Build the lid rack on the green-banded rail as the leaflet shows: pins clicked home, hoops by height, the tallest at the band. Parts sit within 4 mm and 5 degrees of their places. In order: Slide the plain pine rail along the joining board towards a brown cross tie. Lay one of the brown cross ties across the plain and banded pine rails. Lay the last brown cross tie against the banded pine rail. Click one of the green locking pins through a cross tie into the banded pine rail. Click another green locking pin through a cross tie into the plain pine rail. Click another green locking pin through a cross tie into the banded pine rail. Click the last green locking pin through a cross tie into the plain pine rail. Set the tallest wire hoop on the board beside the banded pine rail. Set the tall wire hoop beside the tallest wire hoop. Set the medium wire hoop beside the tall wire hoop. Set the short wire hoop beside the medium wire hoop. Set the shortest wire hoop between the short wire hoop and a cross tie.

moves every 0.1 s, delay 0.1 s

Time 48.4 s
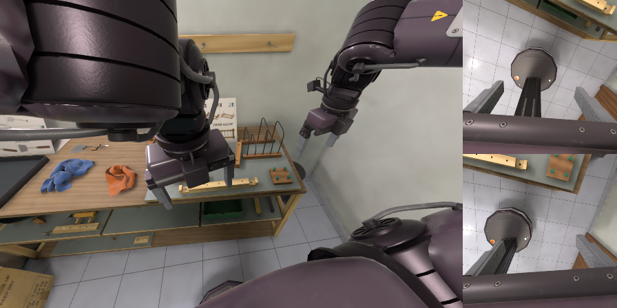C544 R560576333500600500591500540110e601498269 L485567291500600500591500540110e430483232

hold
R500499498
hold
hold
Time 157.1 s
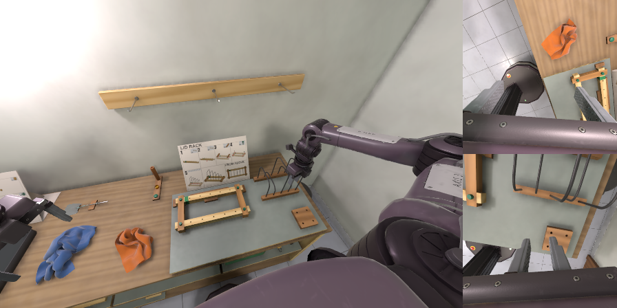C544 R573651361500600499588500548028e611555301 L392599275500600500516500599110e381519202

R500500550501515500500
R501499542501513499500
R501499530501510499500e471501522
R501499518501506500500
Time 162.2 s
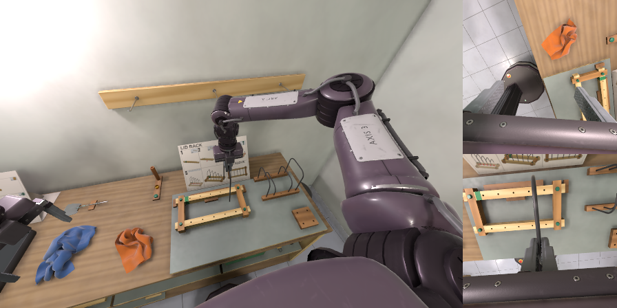C544 R494631356501600500597499525005e558537328 L392600274500600500516500599110e382519201

R449516481e449511499
R449516481e448514495
R449516481e450520492
R449515481e450520488
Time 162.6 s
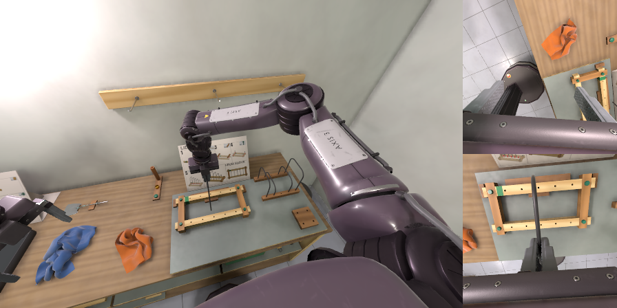C544 R471638348501600500597499525005e537542328 L392600274500600500516500599110e382519201

R455514483e453517485
R463513485e459515483
R478513491e472513486
R492513496
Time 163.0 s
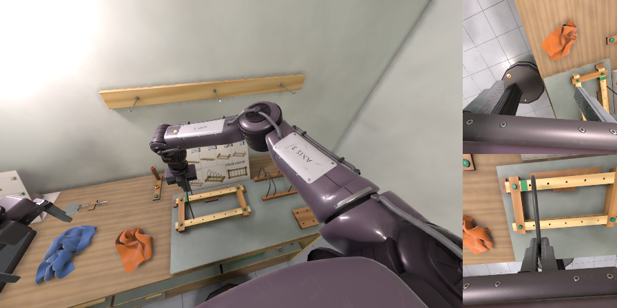C544 R450645341501600500597499525005e518550322 L393600274500600500516500599110e382519201

R500508499
hold
hold
hold
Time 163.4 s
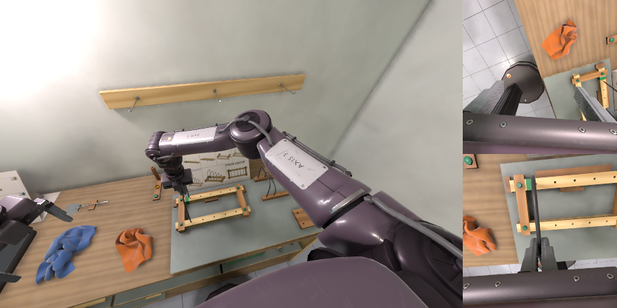C544 R448650340500600500597500525005e514553320 L393600274500600500516500599110e382519202

hold
hold
R503499499
hold
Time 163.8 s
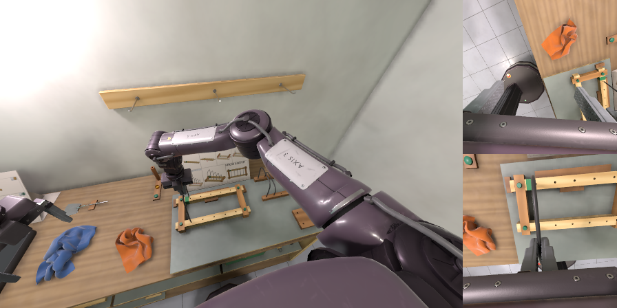C544 R447650340500600500597500525005e514553320 L393600274500600500516500599110e382519202

hold
hold
hold
R502503499500501500500
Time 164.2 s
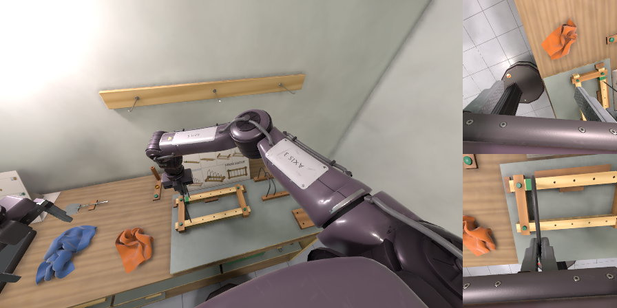C544 R448650340500600500597500525005e514553320 L393600274500600500516500599110e382519202

R503508500500502500500
R503510500
R502508499
R501504499
